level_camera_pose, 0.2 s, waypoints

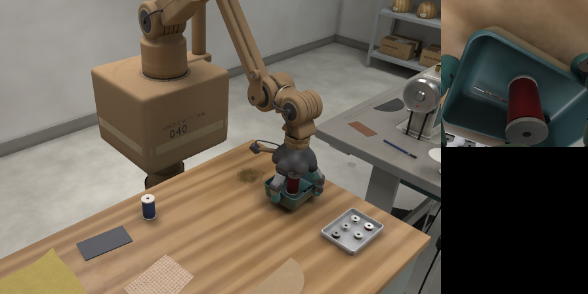R 191 658 879, 0 100 0, 69 0 72, 107, tips 0 -61 120, 56 32 120, -56 32 120. Camera 706, 1 53 85, 100 -2 0
R548664470500600500569500572107t500500500i500500500m500500500

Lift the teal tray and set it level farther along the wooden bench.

R548667470500600500569500572092t500504500i485496501m515497501
